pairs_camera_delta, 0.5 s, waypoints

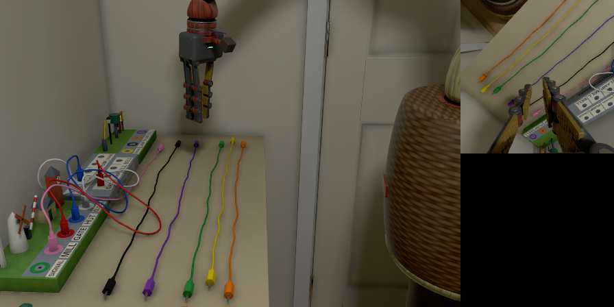R -70 -98 1053, -5 91 41, -67 28 -69, 21. Base. Camera 433, -1 -93 -36

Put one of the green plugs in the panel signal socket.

position x=+32 y=-15 z=+89 rotation rx=+0.7 ry=+38.4 rz=+15.0 | base forward=+0 left=+0 turn_left=+0.0
